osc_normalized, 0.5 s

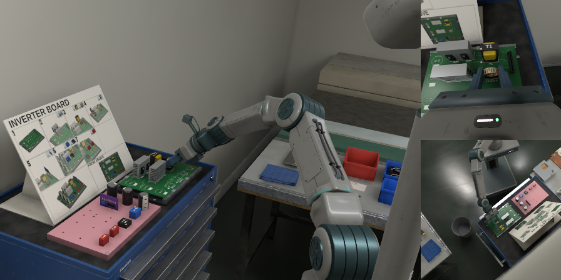R 792 -226 30, 69 25 -68, 34 -94 0, 33. Camera -254 813 723, 60 -71 -38, -73 -67 9

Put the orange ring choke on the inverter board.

[-0.003, -0.003, -0.017, 0.000, 0.000, 0.000, 0.12]
